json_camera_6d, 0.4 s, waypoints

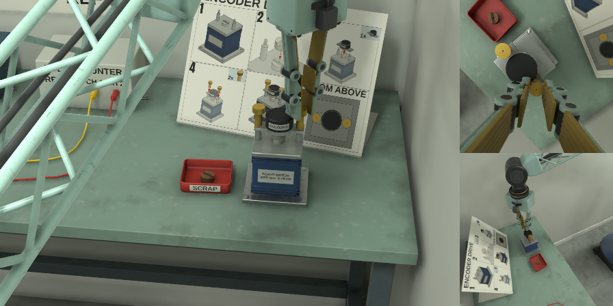R 132 -92 1412, 0 83 56, 81 -32 48, 22. Base. Camera 909, 0 -83 -56
{"arm": {"position": [0.132, -0.092, 1.412], "rotation": [-0.582, -0.452, 0.676, 0.813, -0.323, 0.484], "gripper": 0.022}, "base": [0.000, 0.000, 0.000]}

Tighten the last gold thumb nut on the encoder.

{"arm": {"position": [0.131, -0.094, 1.413], "rotation": [0.021, -0.562, 0.827, 1.000, 0.013, -0.016], "gripper": 0.000}, "base": [0.000, 0.000, 0.000]}
